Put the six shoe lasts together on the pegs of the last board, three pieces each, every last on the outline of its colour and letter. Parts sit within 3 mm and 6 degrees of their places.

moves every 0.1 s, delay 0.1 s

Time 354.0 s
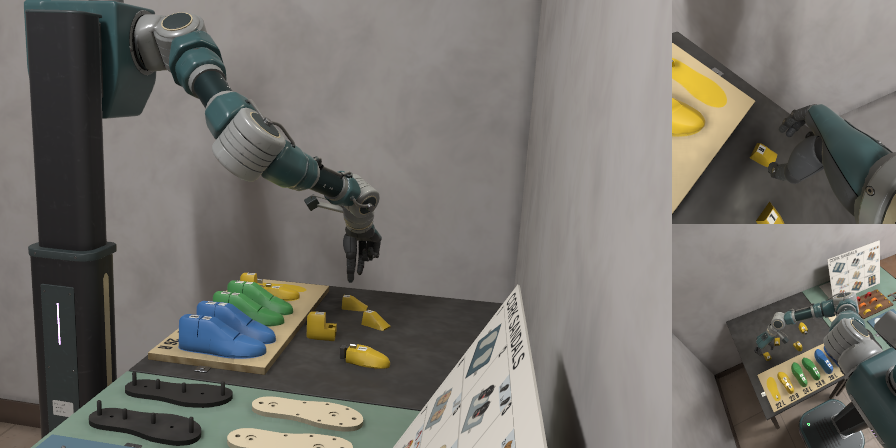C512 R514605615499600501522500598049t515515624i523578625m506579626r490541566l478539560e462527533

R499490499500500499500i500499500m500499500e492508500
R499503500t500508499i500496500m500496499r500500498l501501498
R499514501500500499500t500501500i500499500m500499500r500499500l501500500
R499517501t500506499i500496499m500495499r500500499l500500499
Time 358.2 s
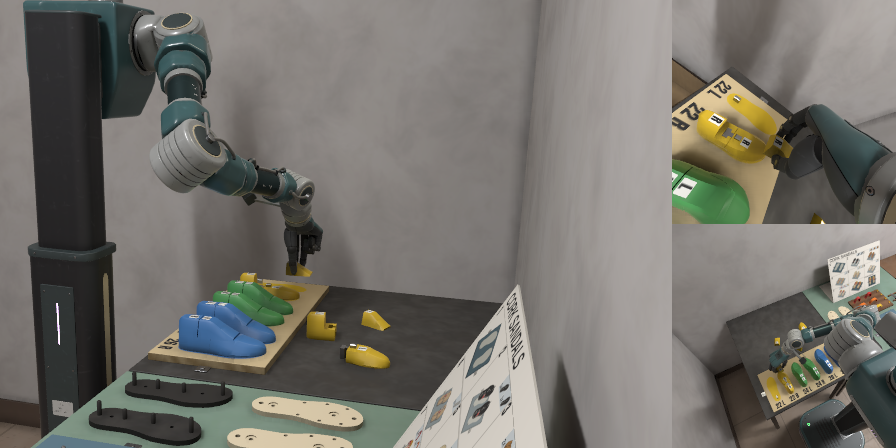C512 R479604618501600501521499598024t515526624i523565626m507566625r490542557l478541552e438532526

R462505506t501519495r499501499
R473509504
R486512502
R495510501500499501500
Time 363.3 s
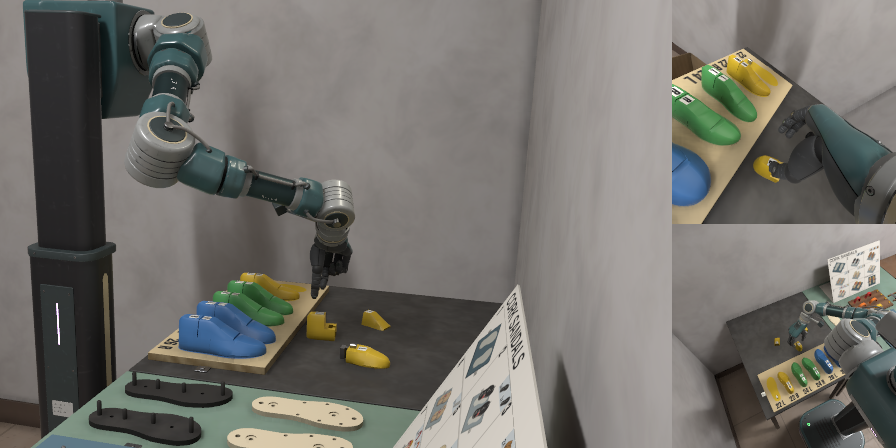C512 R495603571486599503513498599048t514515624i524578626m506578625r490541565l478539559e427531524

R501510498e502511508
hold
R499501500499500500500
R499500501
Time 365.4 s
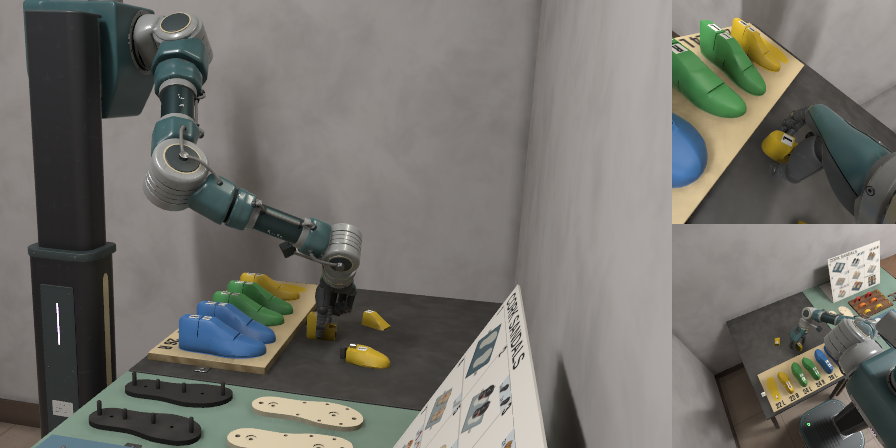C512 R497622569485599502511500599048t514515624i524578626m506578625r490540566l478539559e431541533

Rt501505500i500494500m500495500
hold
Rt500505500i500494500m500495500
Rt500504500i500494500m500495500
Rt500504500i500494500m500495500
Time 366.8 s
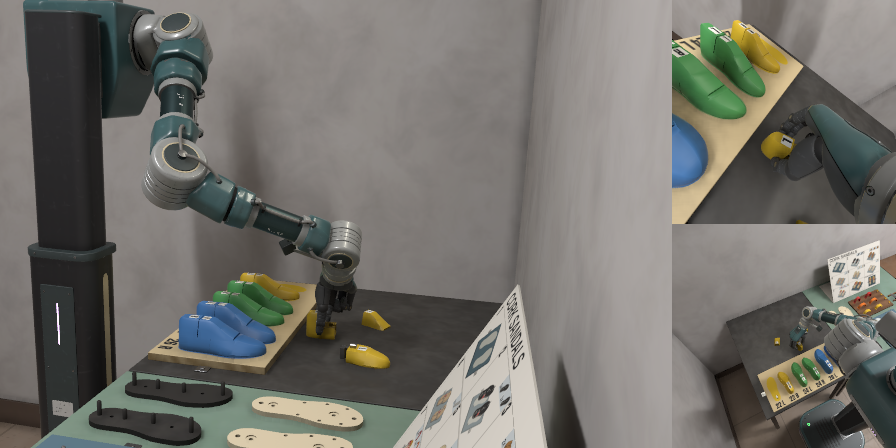C512 R496620569485599502511500599030t515523624i524567625m507569625r490540562l479539556e430540532

R494463513500501500500
R487465526m499487495r500501497l500500498
R481474538500502500500
R477485546500502500500
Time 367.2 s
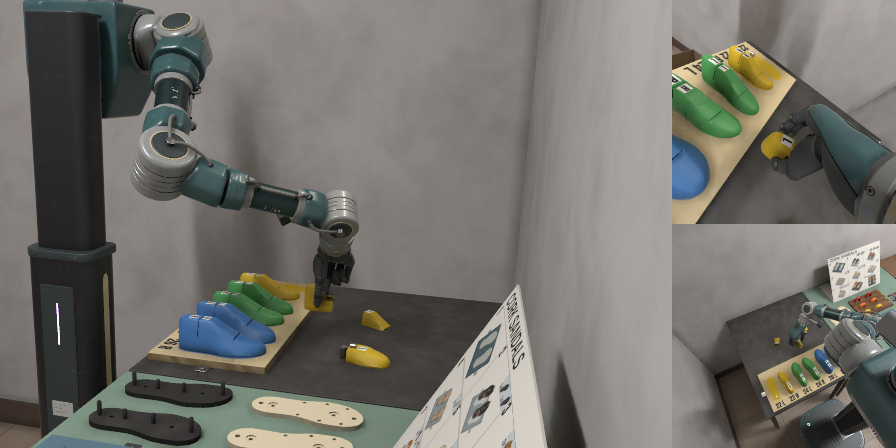C512 R494606573486599502512500599030t515523624i524567625m507569625r490540559l479539554e426536527

R476494550501503500500t503526492r499501499l500501499
R475498551
R475499551500502500500
R475499551500503500500r500501499l500501499
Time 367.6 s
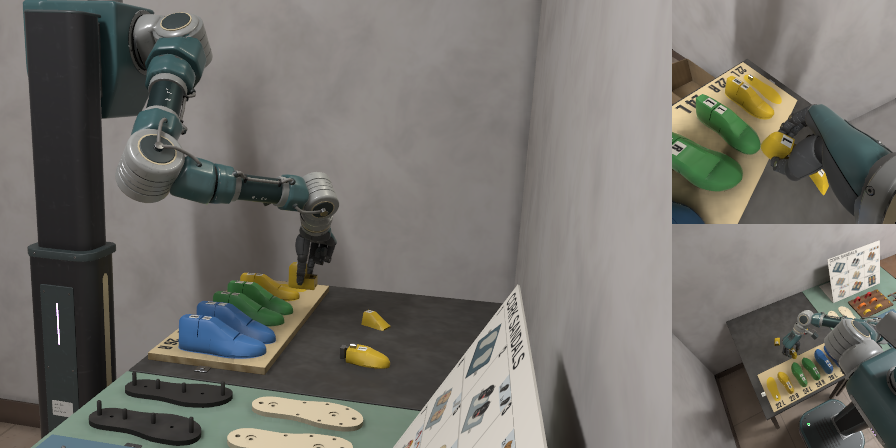C512 R485602593486599503515500599030t515523624i524567625m506569625r490541557l478540552e421538529

R475500551
R475500551501502500500
R476500551500503500500e506513512
R476500551500503500500e518506505
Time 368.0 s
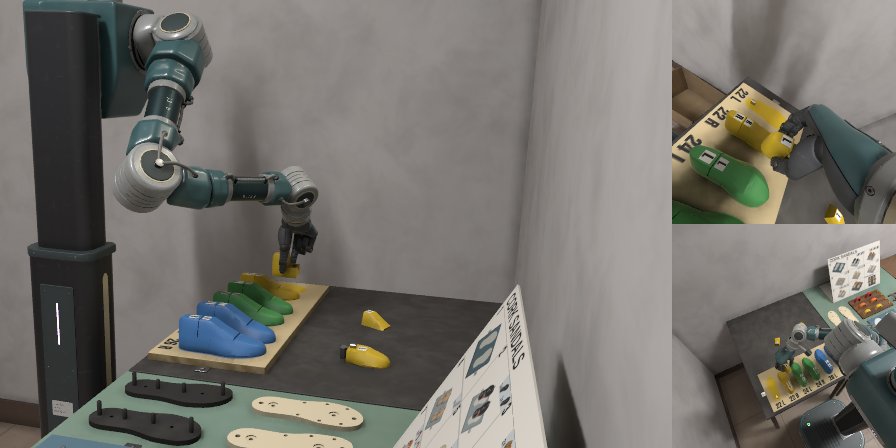C512 R474602613486599503519500598030t515523624i524567625m506569625r490542556l478541551e418544535

R476502549500502500500e527503503
R477506547501502500500e528505507
R480512540501502500500e521509511
R485519529e514509512
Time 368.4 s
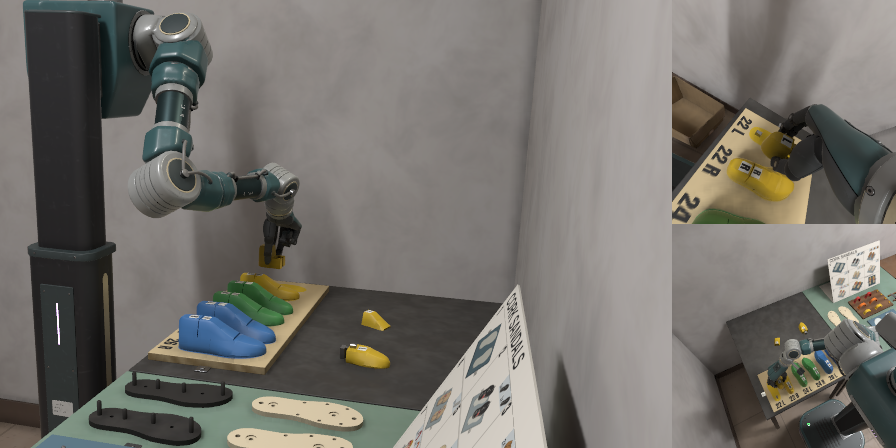C512 R465603633486599503522500598030t515523624i524567626m506569625r490542556l478541551e427547538

R491520517500501500500e506508510
R496518507
R498512501
R499506500
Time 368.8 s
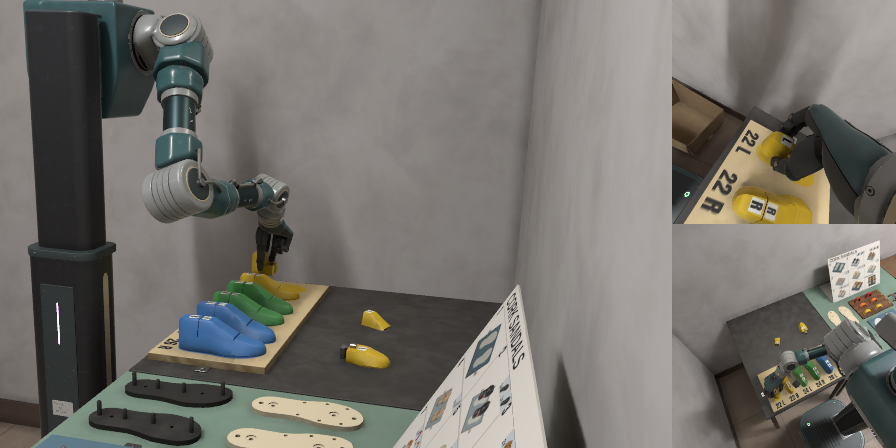C512 R460610641485599504523500597030t515523624i524567626m506569625r490542556l478541551e430550542

hold
hold
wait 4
R500500501
R500501502501498500500
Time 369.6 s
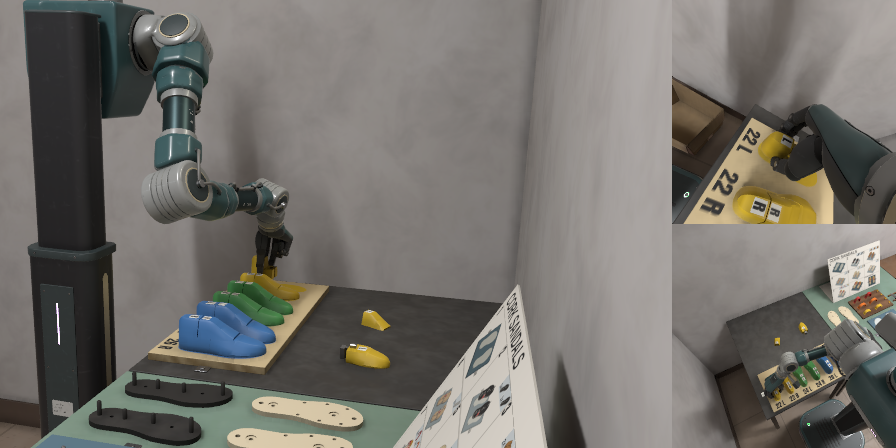C512 R460612641486599504523500597030t515523624i524567626m506569625r490542556l478541551e430551542

R500502502
R500504501
R499505501
R499506501
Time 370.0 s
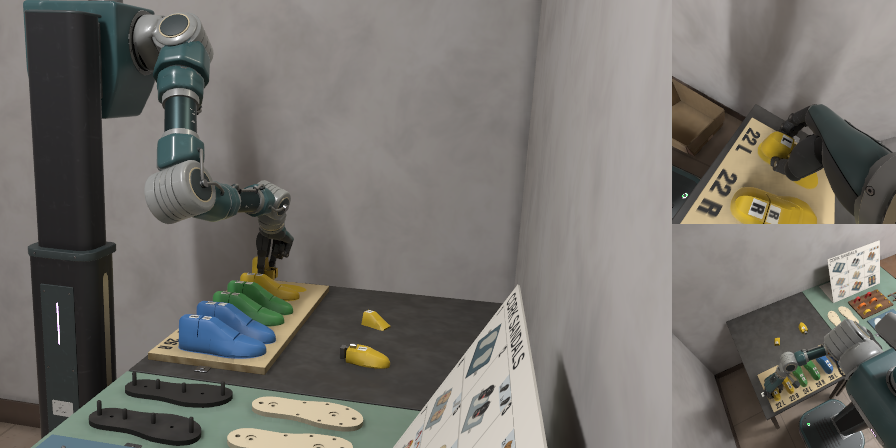C512 R461613642485599505522499598030t515523624i524567626m506569625r490542556l478541551e431551542

R499506500
R499506500
R499506500
R499506501500500499500
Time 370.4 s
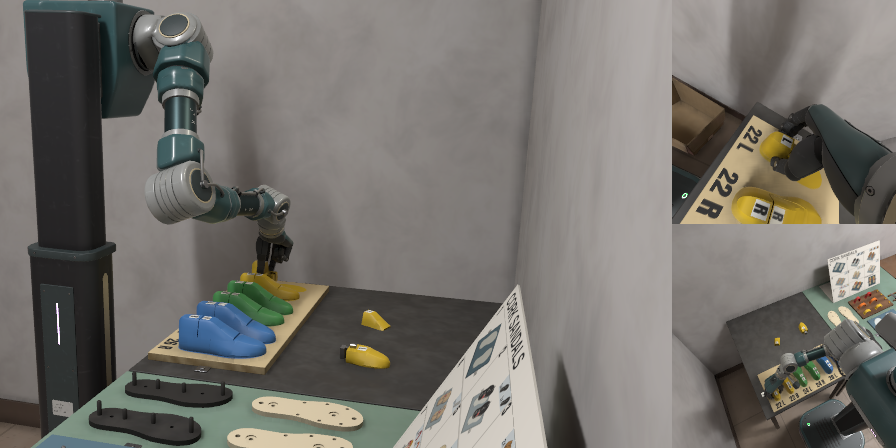C512 R461616642485599505522499598030t515523624i524567625m506569625r490542556l478541551e431551543

R499506501
hold
R500501500
hold
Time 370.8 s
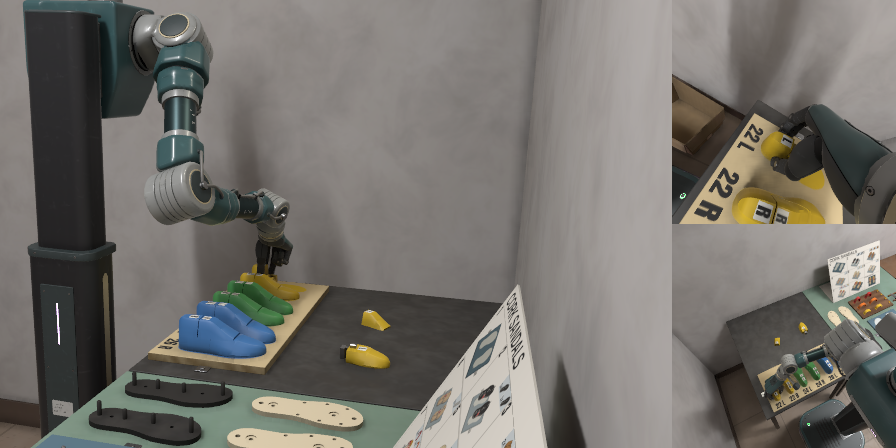C512 R461618642486599505522499598030t515523624i524567625m506569625r490542556l478541551e430551543

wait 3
Rt501516497i499492498m500492498r500501500
Rt500503500i500499500m500499500r500501500
R499499501t500499500i500501500m500501500r500499500
R499498500t500499500i500501500m500501500r500499500
R499491500t500499500i500502500m500502500
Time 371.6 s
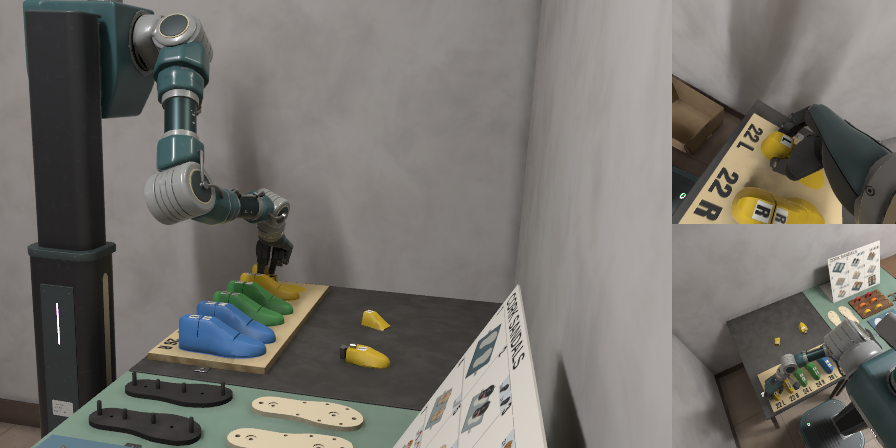C512 R461617642486599504522499598033t515521625i524569626m506570626r490542556l478541551e431551543

R500482499t500498500i500502500m500502500
R504473492t500494500i500508500m500507500r500499502l500499501
R508471483t500489500i500513500m500512500r500499504l500499503
R514476470499501499500t500491500l501497504
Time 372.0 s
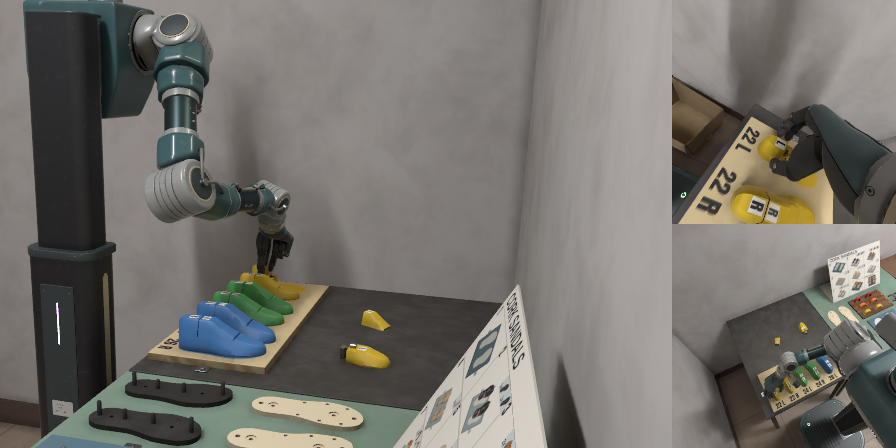C512 R461611640486599505522498598039t515519625i524572626m506574626r490541557l478541551e431549541

R519483460499501498500t500495500r500500506l501499505e504469471
R522491453e503465470
R524497451499501498500r500500504l500501503e496469475
R525500451499501498500l500500502e483482484
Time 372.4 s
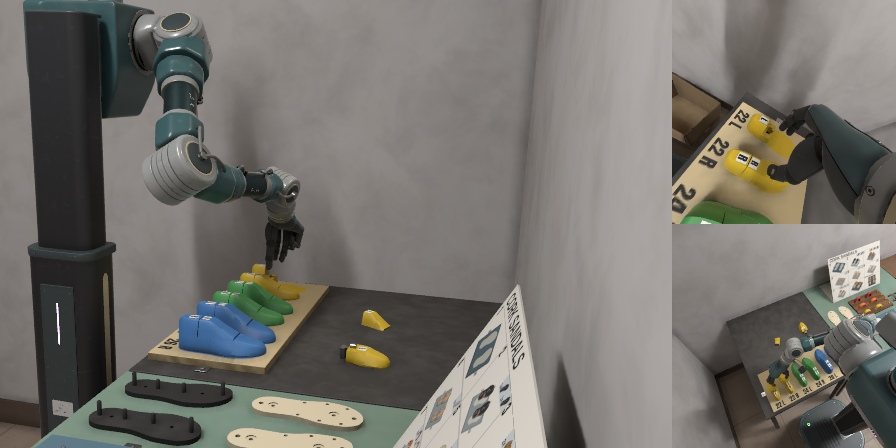C512 R469603625488599504523499597058t515510625i524583626m506584626r490541563l479539557e433537529

R524500452499501498500r500500502l500500502e479489490
R523500451499501498500e487485489
R524500451499501498500e489488491
R525500451499501498500e488494496
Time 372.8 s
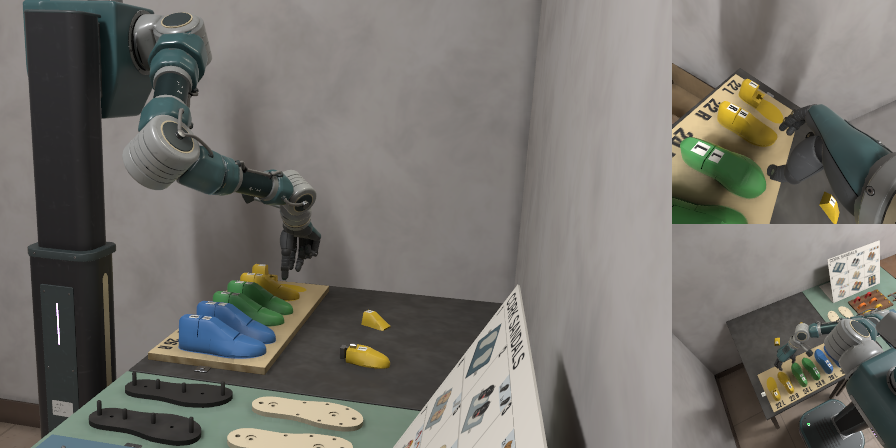C512 R480603605491600503524499597058t515510625i524583626m506584626r490541566l478539559e427530523

R524500452499501498500e491496497
R523500452499501498500e499492495
R523500452499501498500
R524500452499501498500
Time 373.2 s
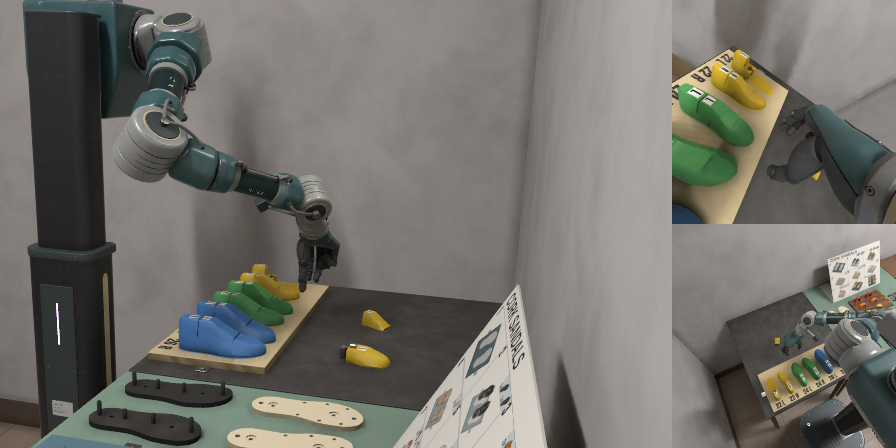C512 R490603584494600503526499597058t515510625i524583626m506584626r490541566l478539559e423527521

R524500452499501498500
R525500452499501498500e507504503
R525499452499501497500e507512507
R523500454499501498500e508520512
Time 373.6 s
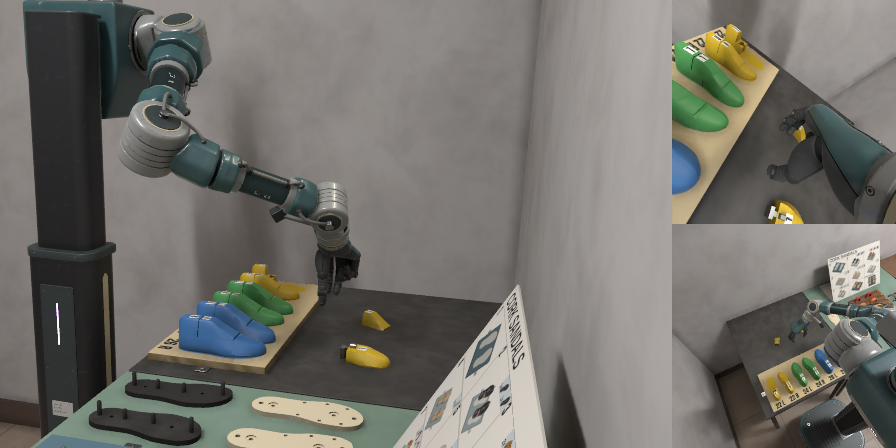C512 R501604564497600502527499596058t515510625i524583626m506584626r490541566l478539559e425526521

R521502456498501498500e511524516
R518504463e514523518
R514507472499501499500e516516514
R508511484
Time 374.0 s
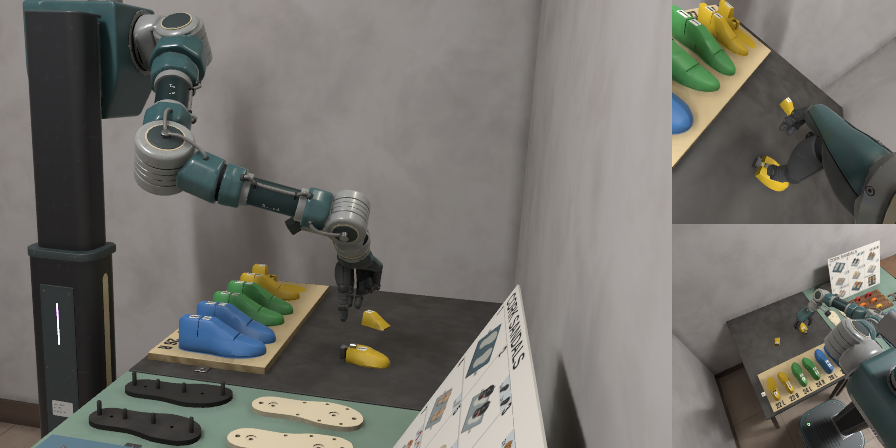C512 R510604546500600501528499596058t515510625i524583626m506584626r490541566l478539559e429534527

R503512494
R500508499
hold
hold
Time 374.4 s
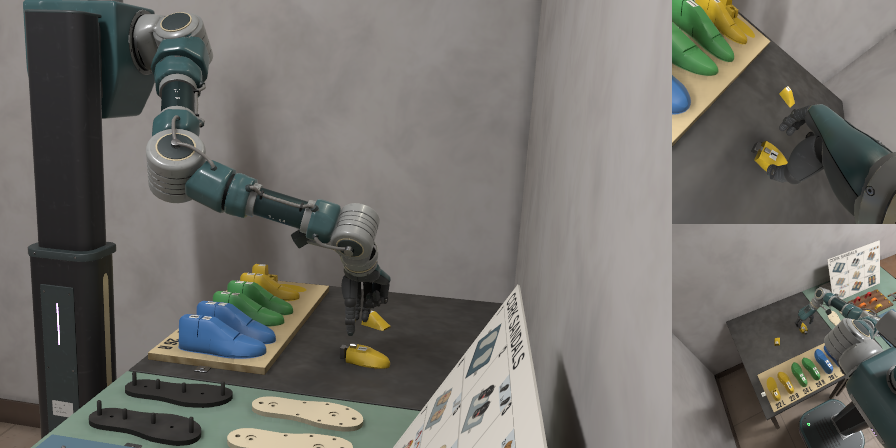C512 R512609541500600501529499596058t515510625i524583626m506584626r490541566l478539559e432537529

hold
R499511502499500500500
R499522502
R500529502499500500500
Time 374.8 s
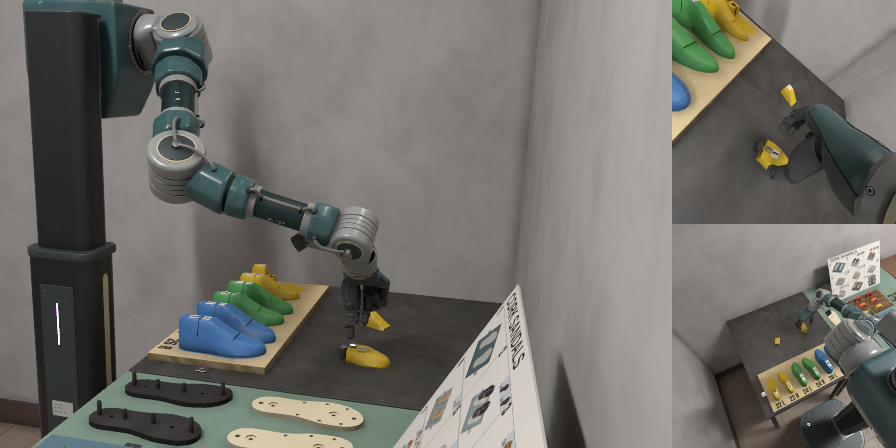C512 R512612541500600500529500596058t515510625i524583626m506584626r490541566l478539559e432537529

R500529501499500499500
R500524501
R499518501
R499509501
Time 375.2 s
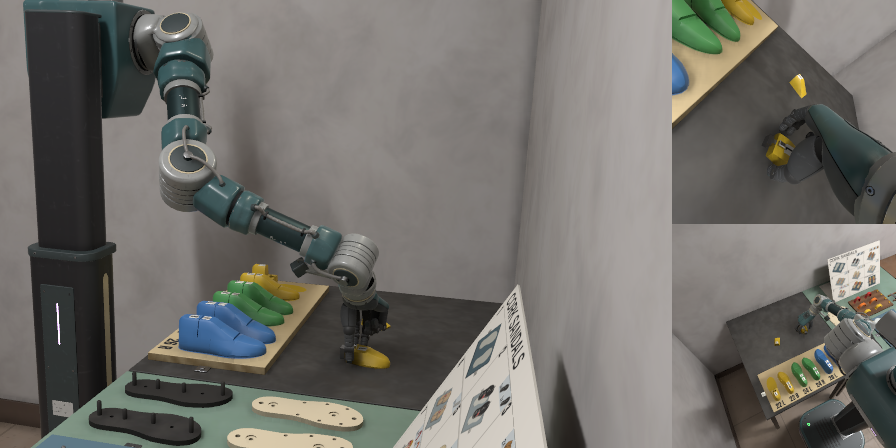C512 R512623541500600500529500596058t515510625i524583626m506584626r490541566l478539559e436542534

R499503501
hold
Rm500499500
Rt500503500i500498500m500497500
Rt500505500i500496500m500495500
Rm500495500
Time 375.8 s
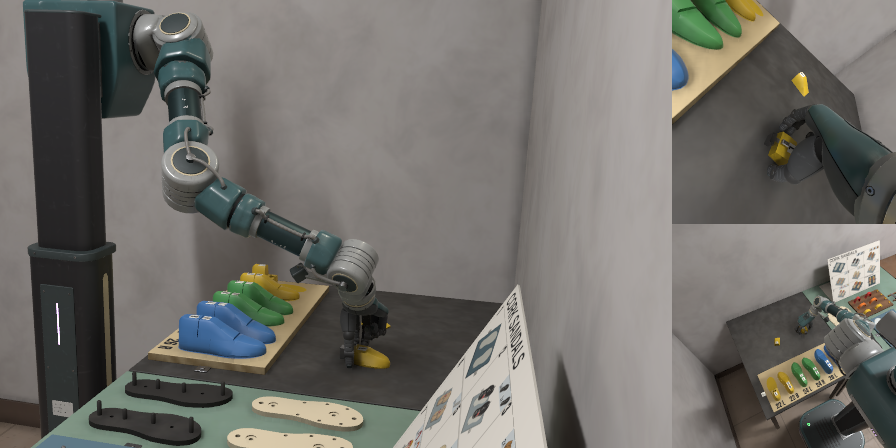C512 R512624541501600500529500596057t515510625i524583626m506583626r490541566l478539559e437543535

Rt500504500i500495500m500495500
Rt500504500i500494500m500495500
Rt500504500i500494500m500494500
Rt500504500i500493500m500499500
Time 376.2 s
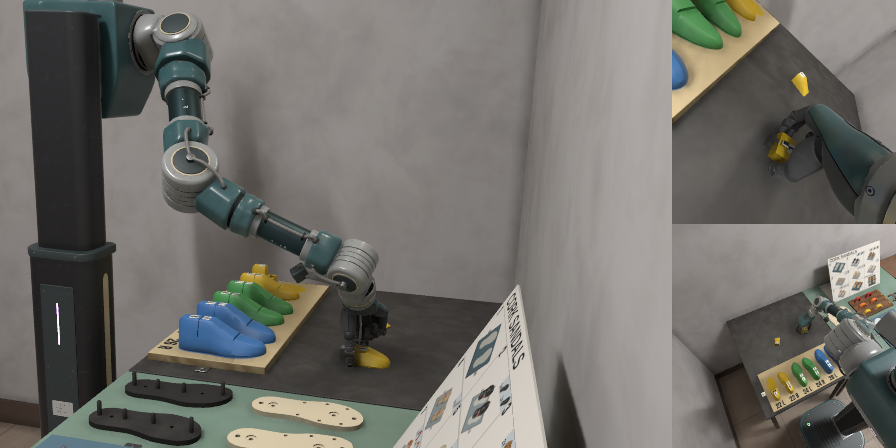C512 R512624541501600500529500596047t515516625i524577626m506578626r490541566l478539559e437542535

Rt500499500i500493500
Rt500506499i500496499m500496499
Rt501518497i499492498m500491498r500500498l501500498
Rt502529493i498488497m500487496r500500497
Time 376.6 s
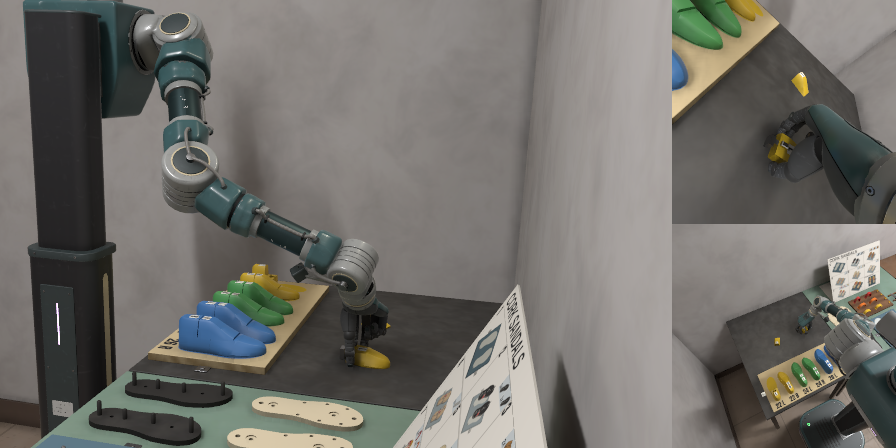C512 R512624541500600500529500596044t515515625i524572626m506576626r490541566l478539559e437542535

Rt503531492i498486496m499486495l501500497
R499498501t503531492i498485496m499485495r500500497
R499490501r500500497l501500498
R499480502m500485496r500500497l500500498
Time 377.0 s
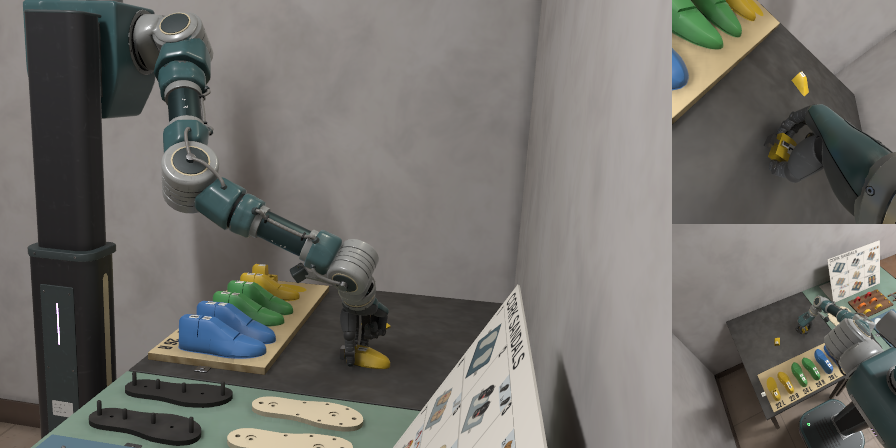C512 R512624541500600499529500596041t515517624i524572625m506575625r490540563l479539556e437542535

R497469507r500500497l500500498
R493464516
R487467530500499500500t502531492r500501497l500501498
R482476543
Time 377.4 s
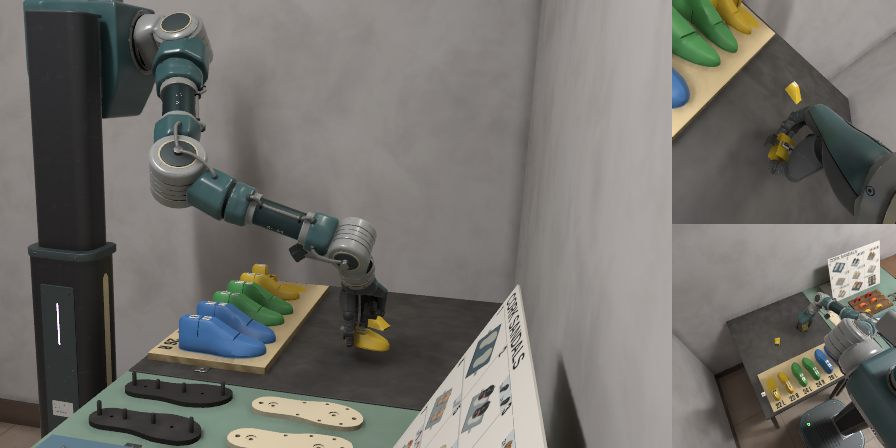C512 R511613544501600499529501596041t515517625i523572625m506574625r490540559l479539554e431539531

R478487552500499499500
R477494555r499501498l500501499
R476499555
R477500555
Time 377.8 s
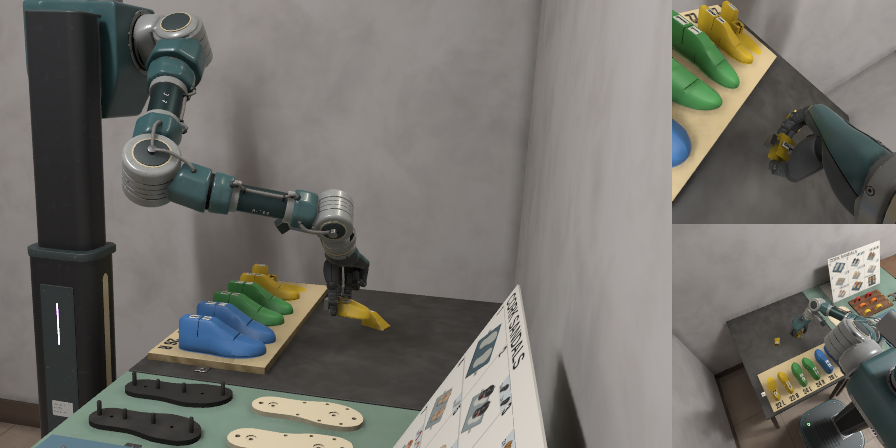C512 R503607563502600499528501596041t515517625i523572625m506574625r490541557l479541552e420540531

R477500555500499499500
R477499556
R476500555500499499500
R477500555e490516519
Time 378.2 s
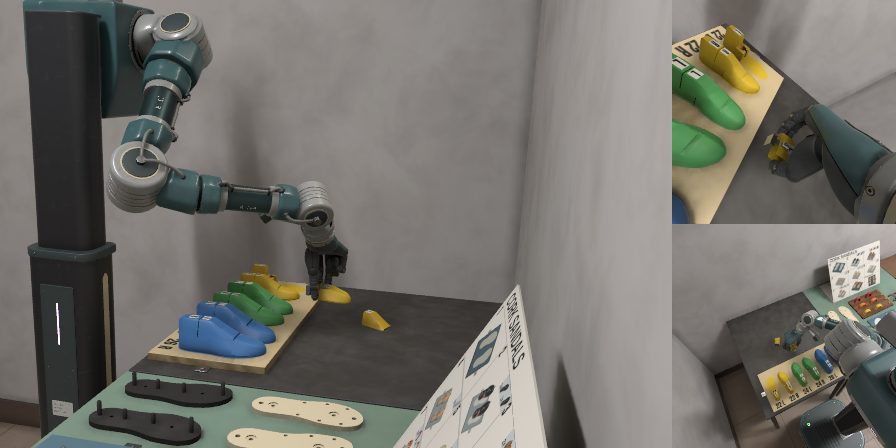C512 R494607585502600498527501596041t515517625i523572625m506574625r490542556l478541552e413544535

R477500555500499499500e495513514
R477500555e506504503
R477499555500499499500e516499496
R477499554e522500497
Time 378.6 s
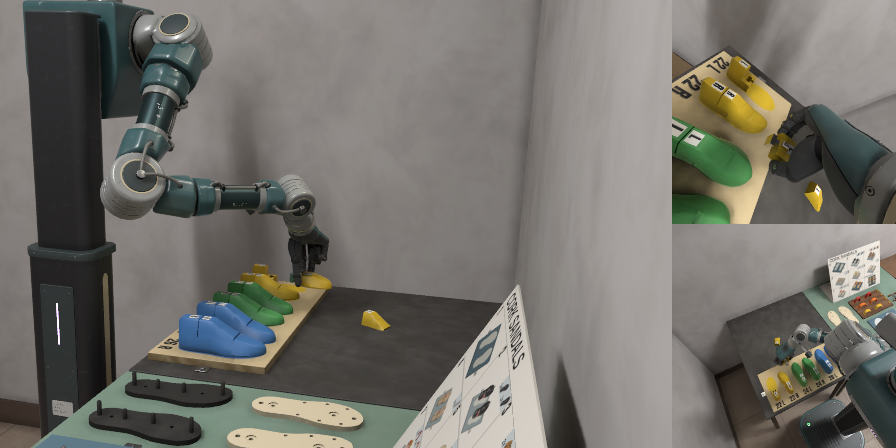C512 R484607607503600498526501597041t515517625i523572625m506574625r490542556l478541552e411548540

R477500553501499499500e524504502
R478502551e526507506
R481504544e526507509
R485506535500499500500e523506509
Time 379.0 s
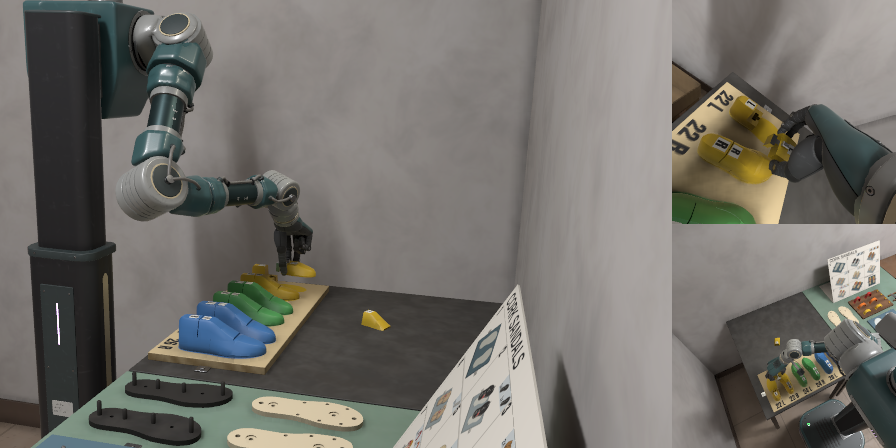C512 R475607629504600499525500597041t515517625i523572625m506574625r490542556l478541552e420550540

R491509522e517503506
R495512510e512501502
R498509502e506500499
Re502499499
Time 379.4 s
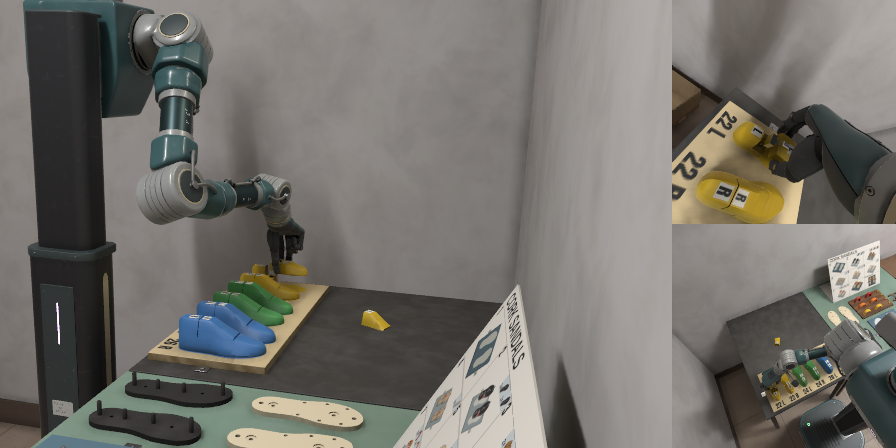C512 R471611639504600499524500597041t515517625i523572625m506574625r490542556l478541552e427551543

hold
hold
hold
hold
hold
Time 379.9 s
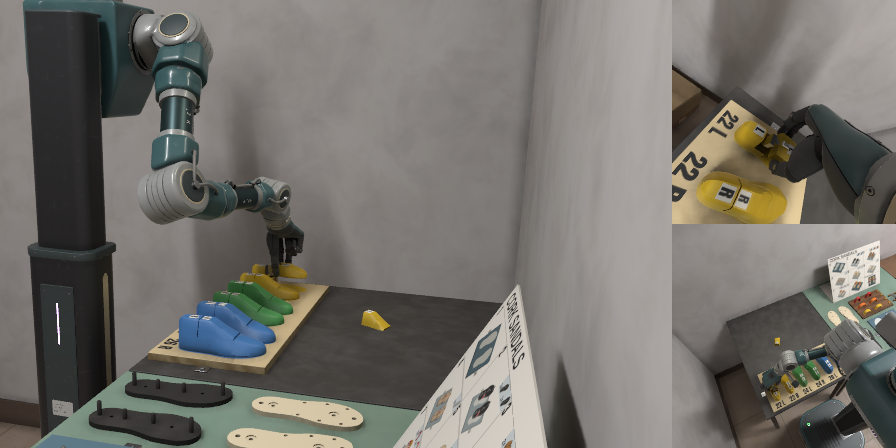C512 R471612639504600499524500597041t515517625i523572625m506574625r490542556l478541552e428551543

R499500500
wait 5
R500500501500501499500e502500499
R499501502499501499500e504501500
R499503502499501499500e505500500
R499504502e506499500
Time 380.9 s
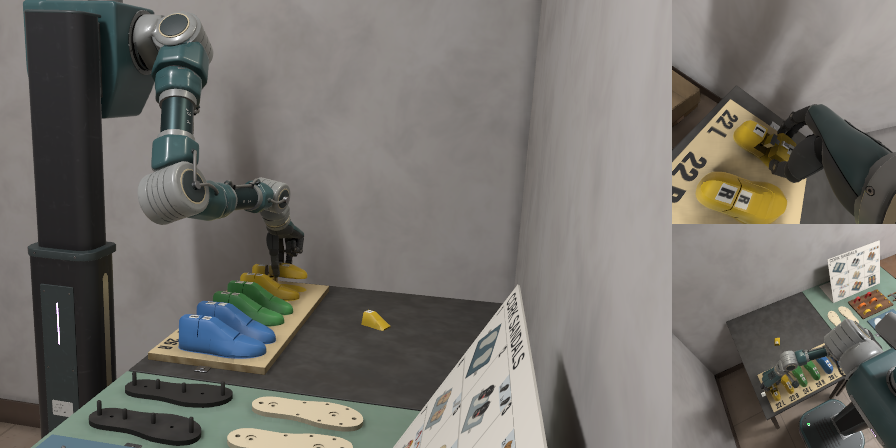C512 R471612639505600498525500597041t515517625i523572625m506574625r490542556l478541552e428551543

R499505501e507498499
R499506500e506499499
R499506500e503500500
R499506500e501500501
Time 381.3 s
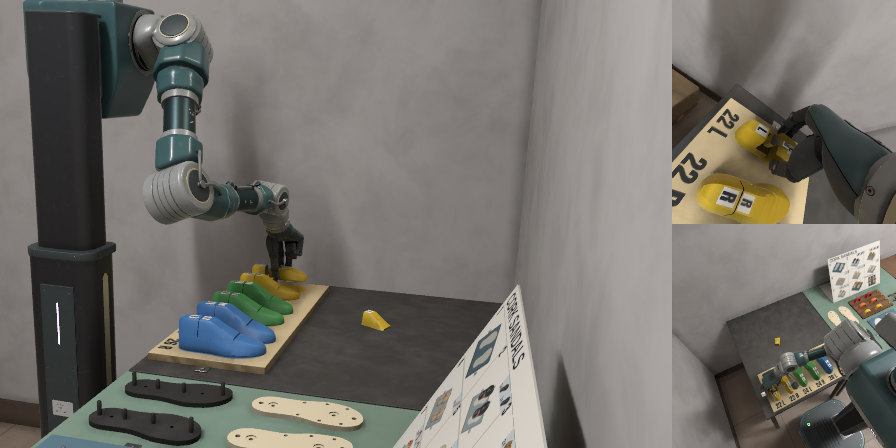C512 R471614639505600498525501597041t515517625i523572625m506574625r490542556l478541552e430551543

R499506501e501501502
R499506501e501501502
R499505501e501501502
R499505501e501501501
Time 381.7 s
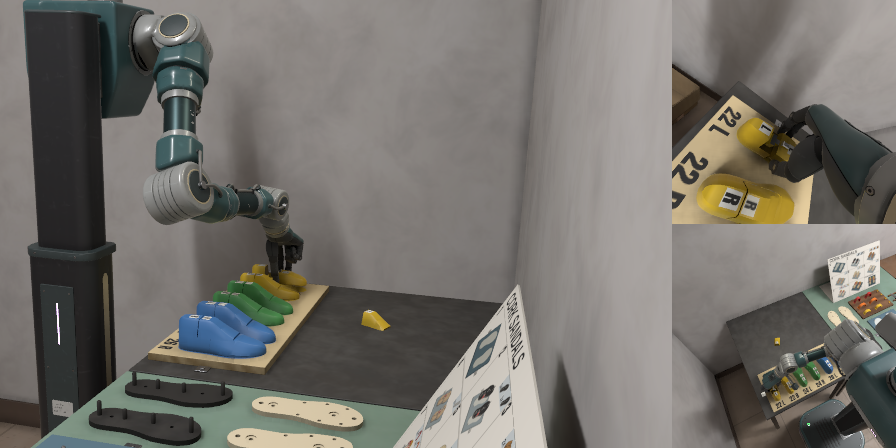C512 R471617639505600498525501597041t515517625i523572625m506574625r490542556l478541552e430551543

R499506501
R499506501
R499505501
R499504501
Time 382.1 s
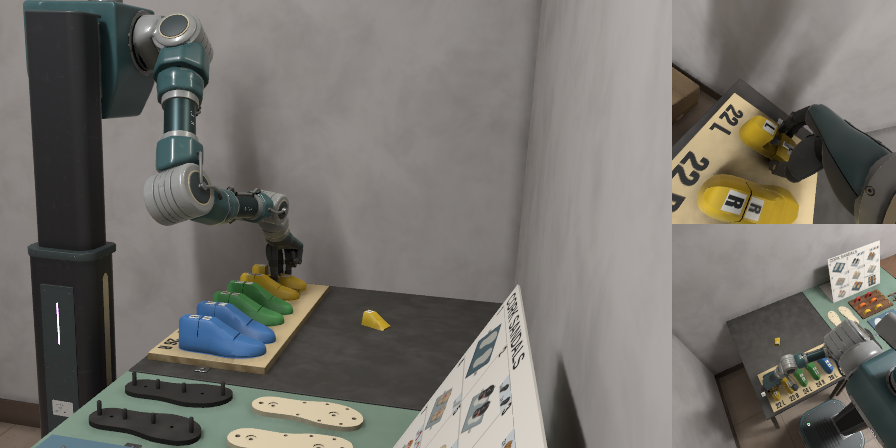C512 R471619639505600498525500597041t515517625i523572625m506574625r490542556l478541552e430552544

hold
hold
R499500500t501527493i499488497m500488496r500501500l500501499
Rt500511498i500495499m500495498l500500499
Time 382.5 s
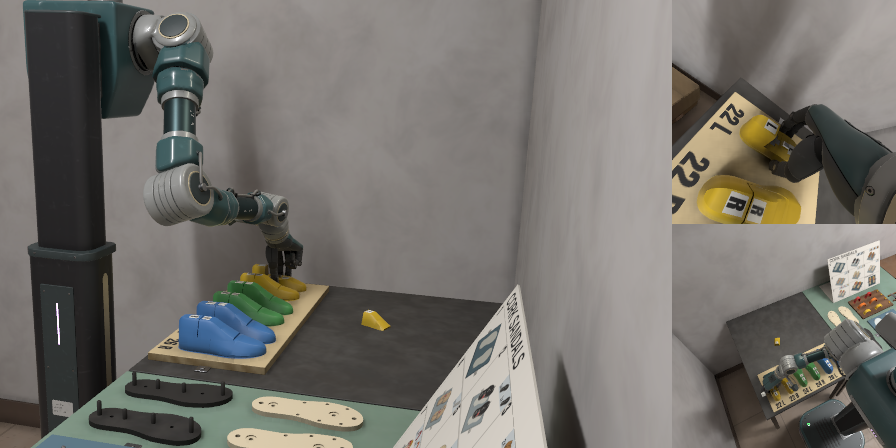C512 R471620639505600498525500597040t515517625i523572625m506574625r490542556l478541552e430552544

R499499501t500499500i500501500m500501500r500499500l500500501
R499498501r500499500l500499501
R500490501t500499500i500502500m500502500
R500482500t500499500i500502500m500502500
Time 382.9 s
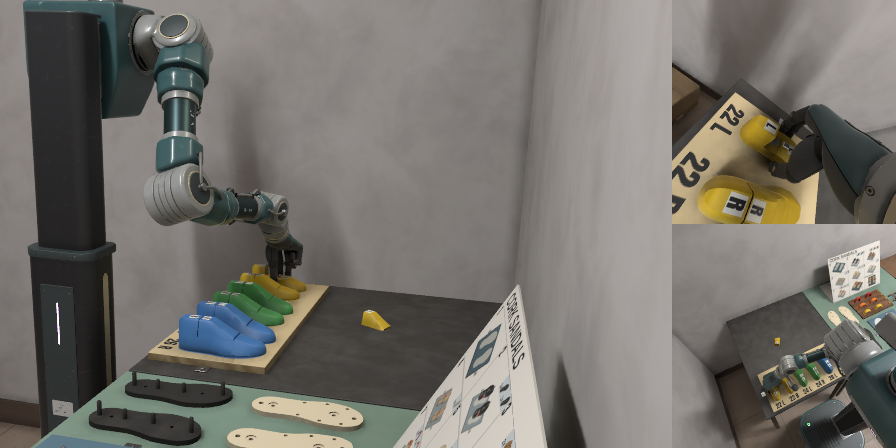C512 R470619639505600498525500597045t515515625i524573625m506576625r490542556l478541552e430552544

R503472496500501500500t500496500i500505500m500504500
R509468491500502500500t500494500i500509500m500507500r500499502l501500502
R520471481500504500500r500499506l501499505
R529478472500506501500t500498500r500499505
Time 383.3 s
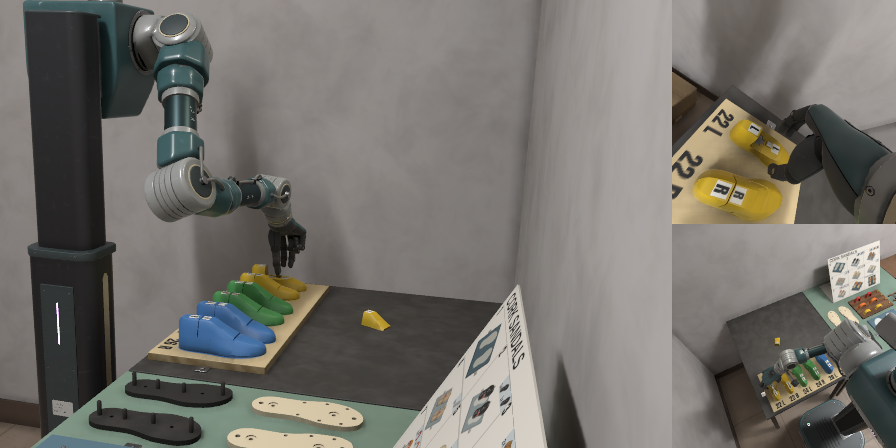C512 R473608637506600498527500596055t515511625i524580625m506582625r490541558l478541553e431549541

R535487466500508501500m500501500
R538494464501508501500t500501500r500500502l500500502
R539499463501508501500r500500502e510479484
R539500462500508501500r500500502l500500502e510481487
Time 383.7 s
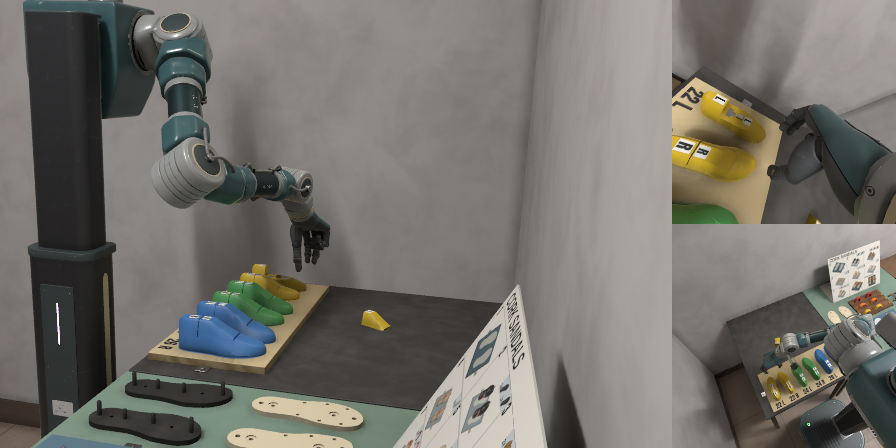C512 R488603623504600499537500593058t515510625i524583625m506583625r490540563l478540557e436540533

R539500463500509501500r500500502
R539499463500509501500r500500502e506489493
R539499463501509500500r500500502e496503502
R538500463501508500500l501499501e494510506
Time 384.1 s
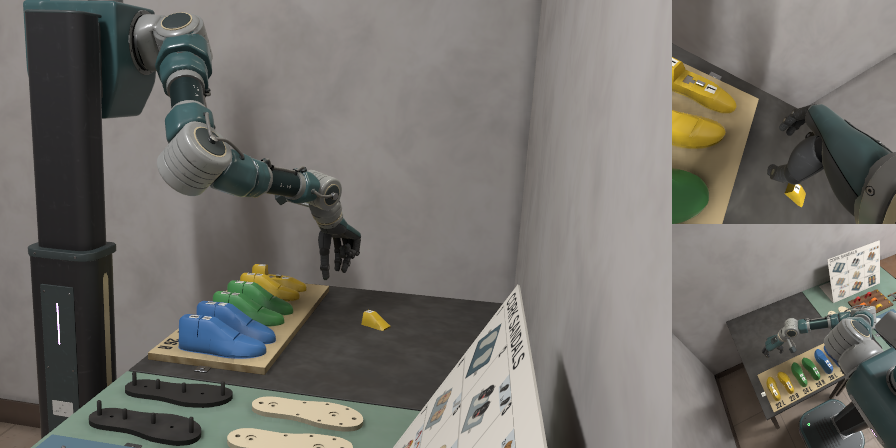C512 R505603607501600499548500588058t515510625i524583625m506583625r490540565l478540559e440534528

R536501464501508501500e503505504
R534502467500507501500
R530504472500506500500
R523507478500505500500
